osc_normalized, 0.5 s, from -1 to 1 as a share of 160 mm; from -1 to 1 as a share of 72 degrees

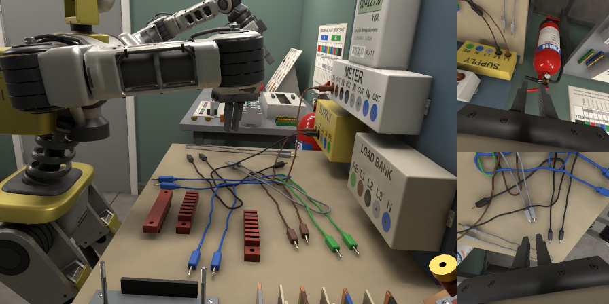R 361 110 108, -7 12 -99, -87 -49 1, 13. L 483 326 266, 64 -5 -77, 8 100 0, 21. Base. Camera 306 -764 334, 5 95 -32, 100 -4 4

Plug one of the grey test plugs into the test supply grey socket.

[0.006, 0.046, -0.281, -0.004, 0.001, 0.044, 0.76, 0.000, 0.000, 0.000, 0.000, 0.000, 0.000, 0.62, 0.000, 0.000, 0.000]
